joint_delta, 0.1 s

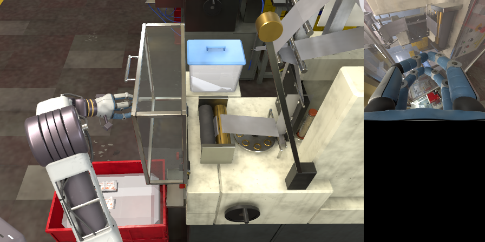R joints -24 24 109 -75 76 -37, 713 -7 1331, 39 -85 -35, 4 40 -92, 0, tips 19 1 142, 18 13 148, -18 6 147, -18 -6 147. Torso joints 593. Camera -49 -167 2160, 64 -1 -77, -1 -100 1

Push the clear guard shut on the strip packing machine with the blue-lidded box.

R572458504504455440501t500500502i500479493m500486494r500514494
